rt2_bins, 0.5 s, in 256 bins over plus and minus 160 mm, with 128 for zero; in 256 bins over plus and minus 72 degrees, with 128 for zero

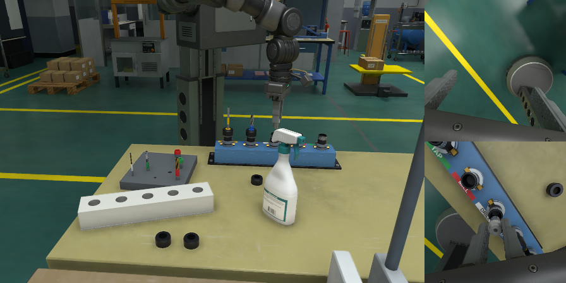R 520 -162 156, 0 0 -100, 44 -90 0, 20. L 376 510 441, 0 0 -100, 0 -100 0, 110. Base. Camera 1182 -933 503, -73 56 -39, 61 79 0

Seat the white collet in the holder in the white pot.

0 128 128 119 128 128 128 228 128 128 128 128 128 128 0 128 128 128
